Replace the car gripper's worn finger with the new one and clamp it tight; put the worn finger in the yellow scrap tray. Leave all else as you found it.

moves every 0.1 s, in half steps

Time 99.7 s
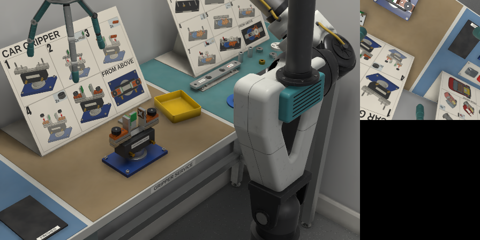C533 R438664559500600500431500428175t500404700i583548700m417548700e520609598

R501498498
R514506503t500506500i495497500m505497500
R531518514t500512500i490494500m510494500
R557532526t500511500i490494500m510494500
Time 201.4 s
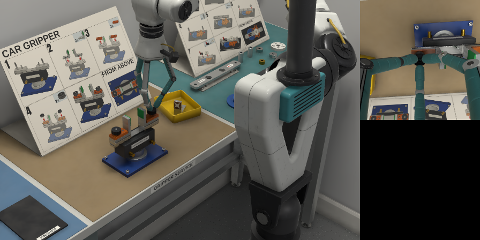C533 R485711585500600500406500466009t500489700i510505700m490505699e556613637

R499500497500348500500e494552532
R501500496500348500500
R501498496502348501500e493548525
R501498496502346501500
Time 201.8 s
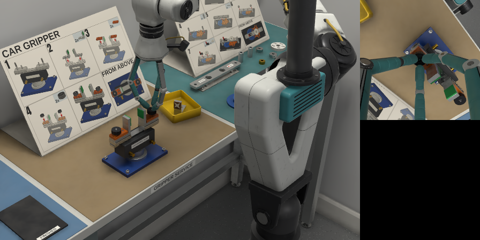C533 R485711585500600500467500405009t500489700i510505700m490505699e554622642

R499498497502346501500e494546521
R499500497500348500500
R499500497500348500500e494544517
R499498497500348500500
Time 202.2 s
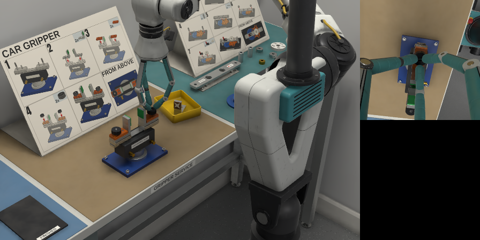C533 R485711585500600499543500410009t500489700i510505700m490505699e553630645

R501498496502346501500
R501498496502346501500e494546515
R501500496502346501500
R499500497500348500500e493540512
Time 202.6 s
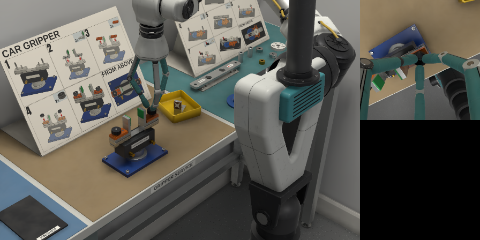C533 R485711585500600500599500489009t500489700i510505700m490505699e551637648

R499498497500348500500
R499498497500356500500e493536506
R501498496500396500500
R501500496500444500500
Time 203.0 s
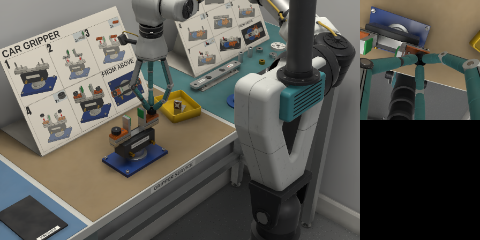C533 R485711585500600500580500560009t500489700i510505700m490505699e550643649

hold
hold
hold
R499510497
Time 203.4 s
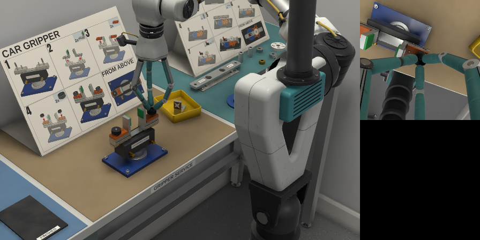C533 R485711585500600500577500563009t500489700i510505700m490505699e550644649

R499518497500508500500
R499518497500550500500e506498502
R501514496501598498500e506486500
R500512496501634498500e505474498
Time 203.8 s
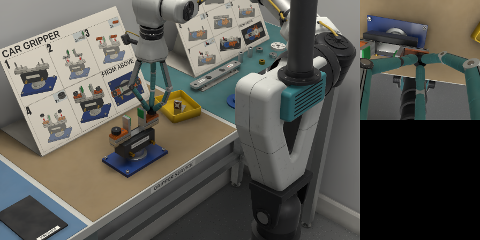C533 R485712585499600500590501544009t500489700i509504699m491506699e550643649

R500512496501650498500i500502501e506476496
R500512496500654500500e508472495
R500512496500654500500i500503501e510472495
R501512496500654500500i500503502m499499502e511468493
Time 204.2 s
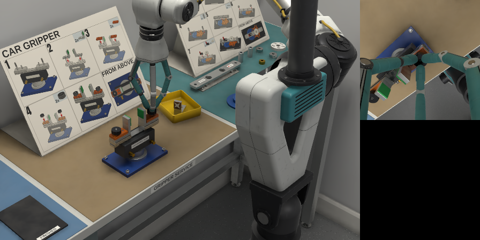C533 R485712585500600500586500450009t500489699i510504698m492506698e551637647

R501512498498654499500t500501499i500502501m499499501e512466492
R501512496500656500500t500506498i494498499m505496499e512466492
R501512496500656500500t500500501i499502501m499500501e510468491
R501512496500656500500m498500501e509466488
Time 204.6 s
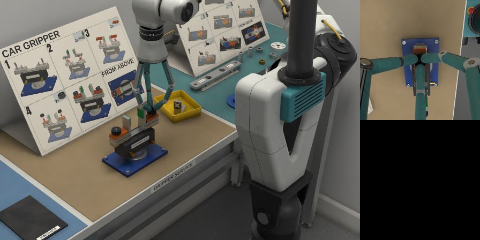C533 R485713585500600500514500401008t500489700i510503698m493505698e552630645

R501512496498654499500i499503502m497500502e509464486
R501512496498654499500i499504502e511464487
R500512496498654499500m496500502e508462484
R500512496499656497500t500501500i500505502m496501502e507460481
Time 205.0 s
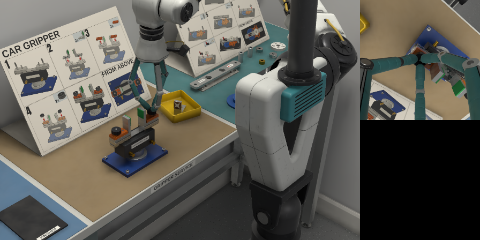C533 R485712585499600500432500427007t500489700i509503699m492505699e553623642

R500512496500656500500t500501499e506460479
R500512496500656500500i500506502e507458477
R501512496500654500500i501507502m496502502e508456473
R501512498498654499500m496502502e507454471
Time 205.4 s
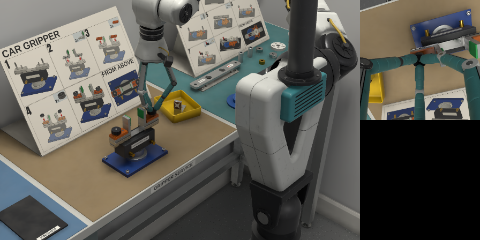C533 R485713585499600500400499508007t500488699i508503699m491505699e554614638

R501512498498654499500i502508503m496502503e506452466
R501512498498656499500t500502500i502509503e504450461
R501512498500656500500i503509503m496502503e504448456
R501512498501656498500m496502503e502446449
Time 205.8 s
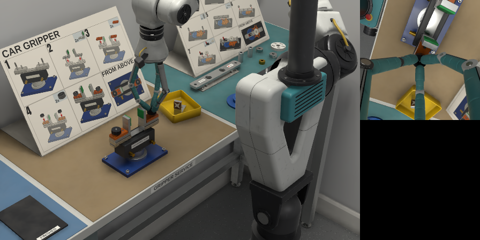C533 R485712585499600500435500576007t500489700i507504699m491505699e555605631

R501514498501656498500i504509503e500446444
R501514498498656499500e498444437
R501512498500648500500i505509503e499446435
R503502499500606500500t500499500e503460452
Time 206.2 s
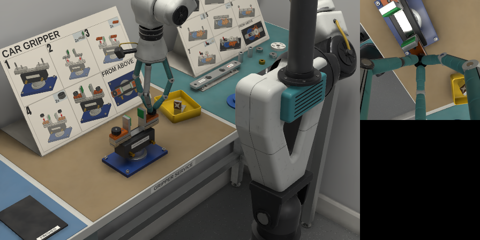C533 R484712584500600500518500598008t500490699i507505699m491507699e556595620

R503492499500548500500i506508503
R502492501500470500500
R503494499500408500500m496499501e506538551
R503496499500368500500i498495498m501499499
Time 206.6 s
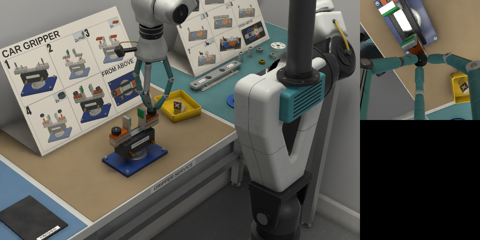C533 R485712585500600500519500598017t500489699i513513702m487507702e557595621

R501496498500352500500i497493498m503499498e501560566
R501498498500348500500i497494498
R499498497500348500500m502500499e496562556
R500498496500348500500
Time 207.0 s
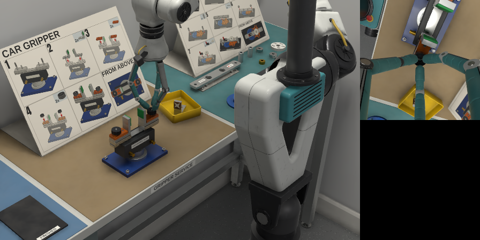C533 R485711585500600500429500570010t500489699i510506700m490506700e556605631

R500498496500348500500e494558545
R500500496500346500500
R499500497500346500500e495556537
R499500497500346500500
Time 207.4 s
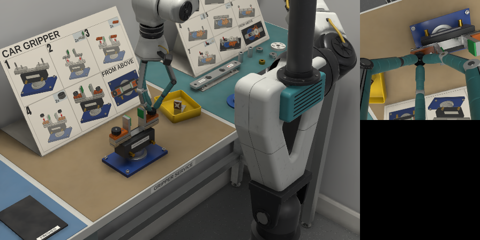C533 R485711585500600500400500499010t500489699i510506700m490506700e555615638

R499498497500348500500e495552530
R500498496500348500500
R501498496502348501500e493548523
R501500496502346501500
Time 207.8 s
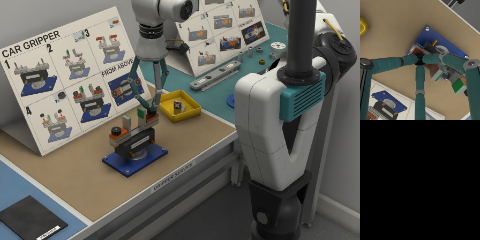C533 R485711584500600499438499422010t500489699i510506700m490506700e554624643

R501500498502346501500e495546519
R499498497500346500500
R499498497500348500500e493542514
R499498497500348500500
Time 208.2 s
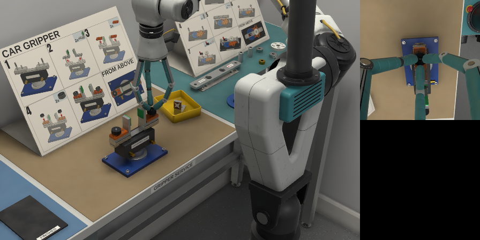C533 R485711585500600499533499406010t500489699i510506700m490506700e552632646

R501500498502348501500
R501500496502346501500e491544512
R501500496502346501500
R500498496500346500500e496536511
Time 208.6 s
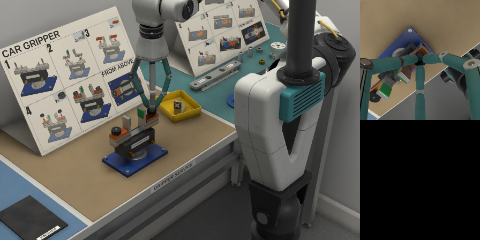C533 R485712585500600500590500457010t500489699i510506700m490506700e551639648

R500498496500348500500
R499498497500348500500e495534507
R499498497500356500500
R501498496500396500500
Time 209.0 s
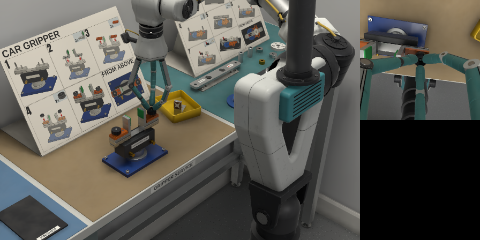C533 R485711585500600500586500551010t500489699i510506700m490506700e549644649

R501500496500444500500
hold
hold
hold
hold
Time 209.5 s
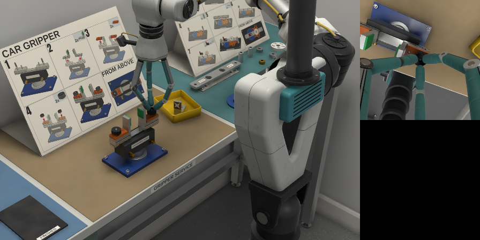C533 R485711585500600500577500563010t500489699i510506700m490506700e549646649

R499510497
R499518497502508501500
R501518496502550501500
R501514496500598500500e507484498
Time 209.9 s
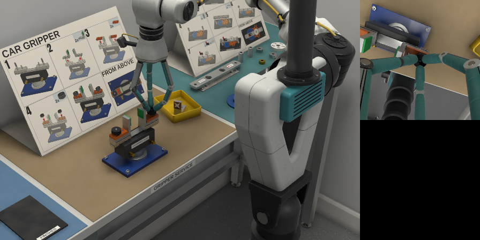C533 R485713585500600500582500558009t500489699i510505699m491506699e549647649

R500512496498634499500
R499512497498650499500m500499501
R499512497498654499500e511474498
R499512497501654498500m499499502e508470495
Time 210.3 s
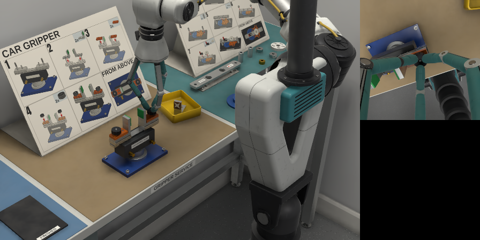C533 R485713585500600500600500492009t500489699i510505698m491506699e550642649

R500512496501654498500i499501502e508470495
R500512496501654498500e510470495
R501512498500656500500i498502502e510474495
R501514498500656500500e511470493
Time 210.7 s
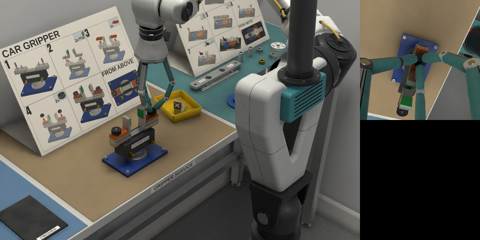C533 R485713585500600500546500411009t500489700i511504699m492505699e551635647

R501514498500656500500i497503502m498500502e513470494
R499514497500654500500m498500502e512466492
R499514497500654500500t500501500e509466488
R499514497501654498500e509464488
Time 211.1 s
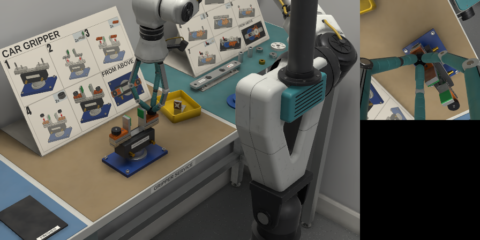C533 R485712585499600500460500408009t500488700i510504700m491505700e552629645

R501514498501656498500i497504501m497501501e507464486
R501514498498656499500i497505501e508464484
R501514498500656500500t500502499e509462482
R501514498500654500500i498505501e510458480
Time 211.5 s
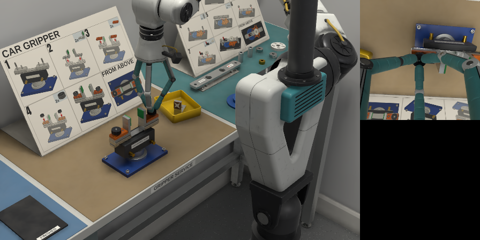C533 R485713585499600500403499475009t500488700i509504699m490504699e554621642

R501514498501654498500t500503499i498506501e505458476
R501514498501654498500m499502502e505456474
R501514498501656498500e505452470
R501514498500656500500i499506502m499502502e506450466
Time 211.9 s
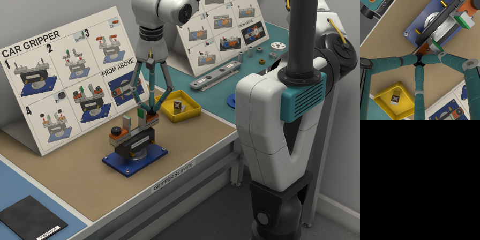C533 R485713585500600500413500550009t500489700i508504699m490505699e554613636

R501514498498656499500e506450462
R501514498498654499500i500506502m500502502e505450459
R503514499498654499500t500502500e502448454
R503512499501648498500t500500501i501506502e501448451
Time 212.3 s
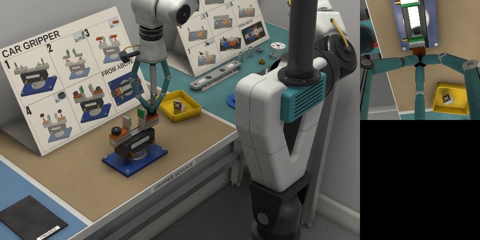C533 R484713585499600500496500600008t500491699i508505699m489506699e555603629

R503502499501606498500t500499501e503462463
R503494499500550500500t500498500
R503492499500472500500i501505501m500500501
R503494499500408500500e505538543
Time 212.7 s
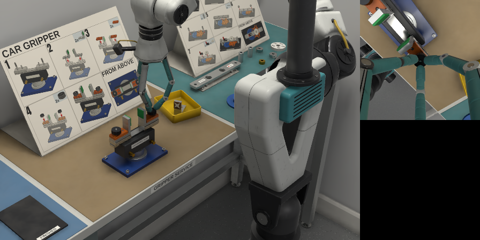C533 R485712585500600500535500594012t500489700i509510701m490507701e556599625

R501494496500368500500i501498499m501499499
R499498497500352500500i500495499e499560555
R499498497500348500500m500499499
R499498497500346500500e496558545
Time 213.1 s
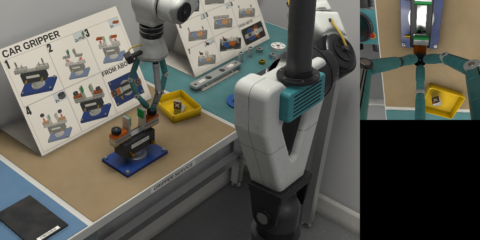C533 R485712585500600500456500590010t500489699i510506700m491506700e556608633

R500498496500346500500
R501498496500348500500e495556537
R501500496500348500500
R499500497500348500500e495552530
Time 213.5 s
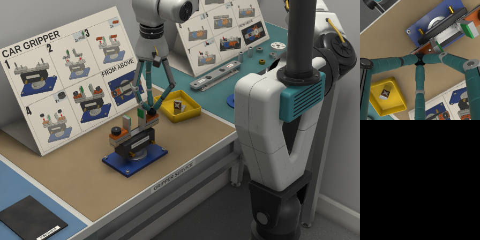C533 R485712585500600500405500532010t500489699i510506700m490506700e555618640

R499500497500346500500
R500498496500346500500
R500498496502346501500e492548521
R501500498502348501500
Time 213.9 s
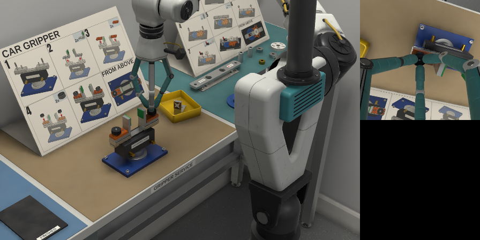C533 R485712585500600499416499446010t500489699i510506700m490506700e553626644

R499500497502348501500
R501500496501348498500e492546516
R499498497501346498500
R499498497500346500500e497540514
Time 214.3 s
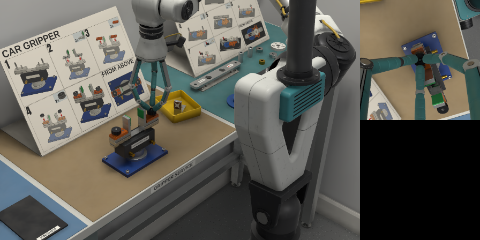C533 R485712585500600500500500400010t500489699i510506700m490506700e552634647

R500498496500346500500
R501498496500348500500e494538511
R501498496502348501500
R499498497500346500500e498538512
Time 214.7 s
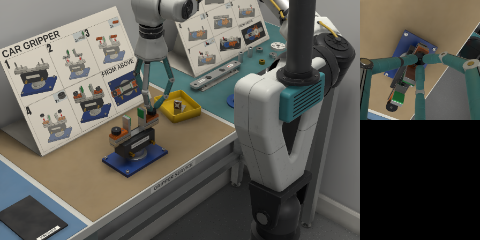C533 R485711585500600500578500438010t500489699i510506700m490506700e550640648

R501500498500346500500
R499500497500346500500e495536507
R500500496500348500500
R500498496500356500500
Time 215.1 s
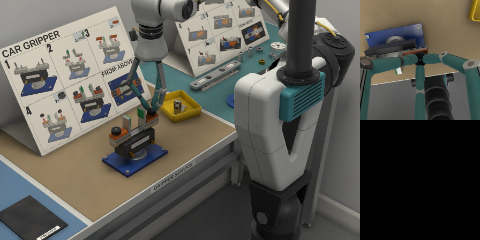C533 R485712585500600500597500523010t500489699i510506700m490506700e549646649

R501498496500396500500
hold
hold
hold
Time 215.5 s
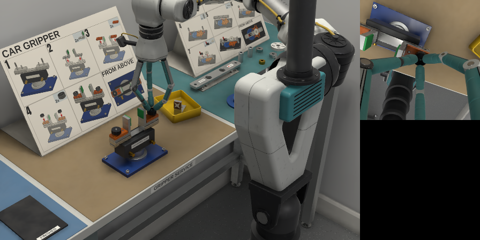C533 R485712585500600500578500563010t500489699i510506700m490506700e548650649

hold
R499510497500500500500
R499518497500508500500
R499518497500550500500e506498502
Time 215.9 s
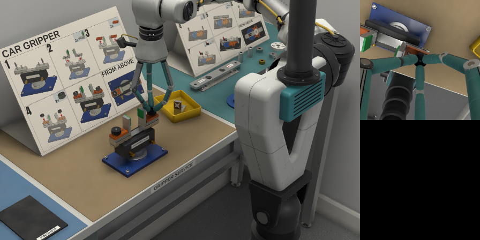C533 R485713585500600500578500563010t500489699i509506699m490506699e548651650

R500514496500598500500e510482502
R500514496500634500500
R499512497500648500500m500499501
R500512496500654500500e511476500
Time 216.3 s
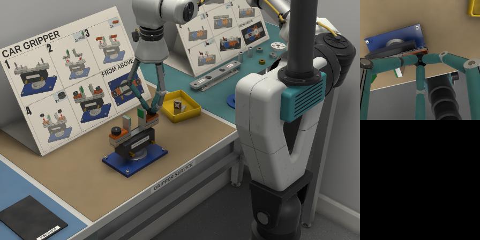C533 R485713585500600500600500492009t500489699i510505699m491506699e549646649

R499512497500654500500e513474500
R500512496500656500500e511470500
R499512497498656499500e511474498
R499512497498656499500m499499502e511476498
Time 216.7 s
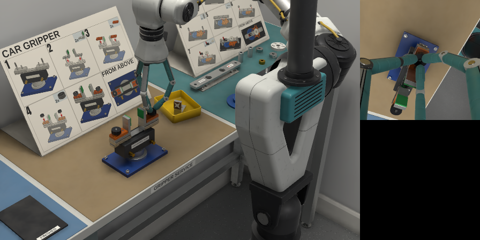C533 R485713585500600500556500417009t500489700i510505699m492506699e550640648

R501512498498654499500e510474495
R501512496501654498500i499502502m498499502e512470496
R501514496501654498500t500501500e509468493
R501512498501656498500e508466490
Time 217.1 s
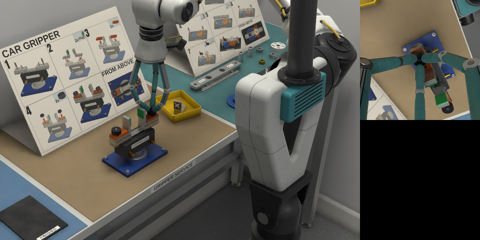C533 R484713585500600500481500402009t500488700i510504699m492505699e551634647

R501514496501656498500i499503502m498500502e510466491
R501514498500654500500i499504502m497501502e512468492
R501514496500654500500t500503499e509466488
R501514496500654500500i499505502e507464486
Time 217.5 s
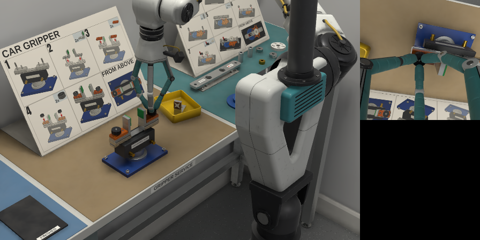C533 R484713585499600500407499464009t500488700i509504699m491504699e553627644

R501514496499656497500e506462483
R501514496499656497500t500504499m498502502e508462484
R501514498499656497500i500506502e509460482
R501514496501654498500e508458479
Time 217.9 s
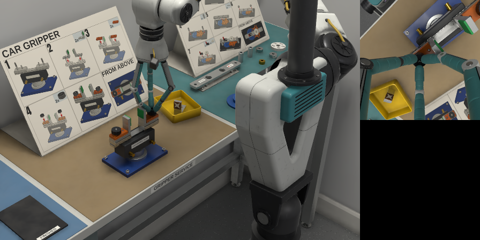C533 R485713585499600500409500540009t500488700i508504699m490505699e554620641

R501514498500654500500m499502502e505456474
R501514498500654500500i501506501e504456472
R501514498498656499500e506454468
R501514498498656499500t500504498i502506501e503452463
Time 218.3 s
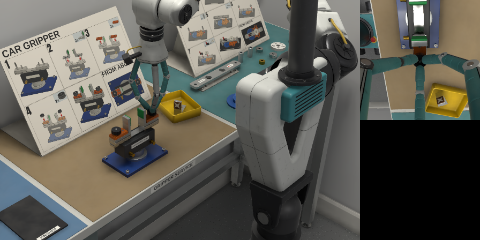C533 R485713585500600500485500599009t500489700i508506699m490506699e555611635

R501512498498648499500e504452461
R501502498500606500500t500502499
R501492498500548500500t500498501i502504502m499500502
R501492498500470500500t500497501
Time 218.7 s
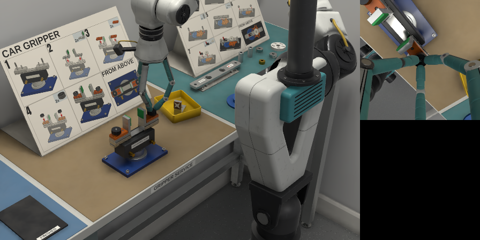C533 R485712585500600500538500592010t500491699i510510701m490507701e555604630

R501492498500408500500i502501501
R501496496500368500500i500497499m501499499e500552545
R501498496500352500500i499496498
R500498496500348500500e496556539
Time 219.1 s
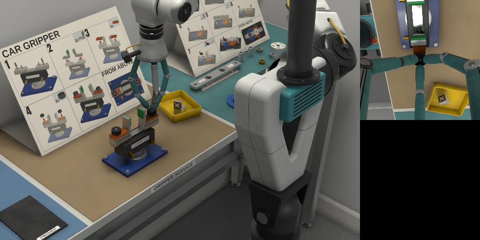C533 R485712585500600500466500594009t500489699i510507700m491506700e555611636

R500498496500346500500m500500499
R499498497500348500500i500499500e496554533
R501500498500348500500
R501500498500348500500e495550526
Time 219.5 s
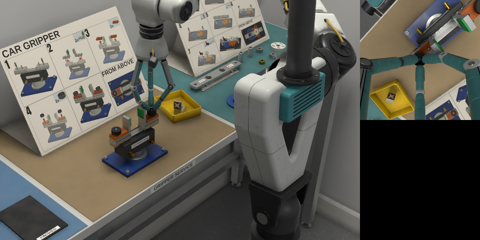C533 R485712585500600500405500533009t500489699i509505699m490506699e554620641

R501500496500346500500
R499498497500346500500
R500498496500346500500e495544519
R499498497502348501500
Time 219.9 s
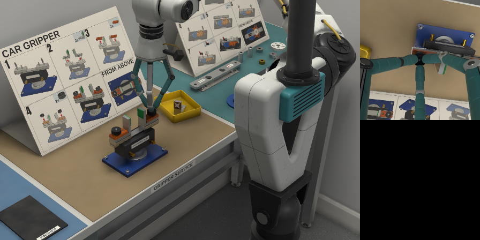C533 R485712585500600499410500456009t500489699i509505699m490506699e553629645

R500500496502348501500
R501500496502348501500e491546514
R499500497500346500500
R499498497500346500500e494538511
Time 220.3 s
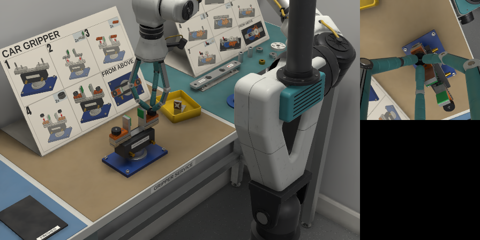C533 R485712585500600499489499401009t500489699i509505699m490506699e551636647

R499498497500346500500
R501498498502348501500
R501498496502348501500e495538509
R501500496502346501500
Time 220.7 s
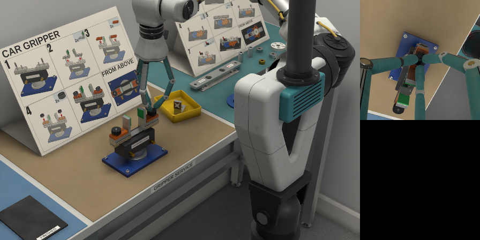C533 R485712585500600500571500429009t500489699i509505699m490506699e550642649

R500500496500346500500
R499498497500346500500e495540507
R499498497500348500500
R501498496502348501500e498532506
